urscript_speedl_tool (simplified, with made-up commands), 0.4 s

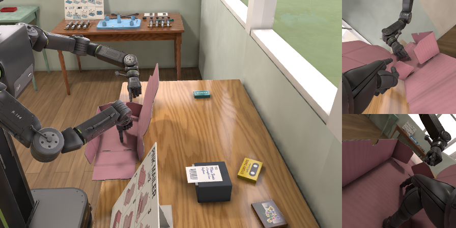R -218 776 1078, 0 100 1, -7 -1 100, 58, tips 14 -9 102, 13 86 105, 5 37 62, -9 34 55, -18 33 50. L -192 731 1292, 8 95 -31, -14 32 94, 0, tips 22 -70 73, 23 -121 82, 5 -34 54, -8 -32 49, -20 -31 46. Base. Camera 1567, 0 53 85, 100 1 0

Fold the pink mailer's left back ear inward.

right: speedl(in_tool([0.000, 0.000, 0.000, 0.00, 0.00, 0.00]), a=5)
right: rq_move(119)
right: set_thumb([0.000, 0.000, 0.000])
right: set_index([0.000, 0.000, 0.000])
right: set_middle([0.000, 0.000, 0.000])
right: set_ring([0.000, 0.000, 0.000])
right: set_little([0.000, 0.000, 0.000])
left: speedl(in_tool([-0.009, -0.013, 0.074, 0.31, 0.03, -0.08]), a=5)
left: rq_move(255)
left: set_thumb([0.000, 0.000, 0.000])
left: set_index([0.000, 0.000, 0.000])
left: set_middle([0.000, 0.000, 0.000])
left: set_ring([0.000, 0.000, 0.000])
left: set_little([0.000, 0.000, 0.000])
set_base([0.000, 0.000, 0.000])
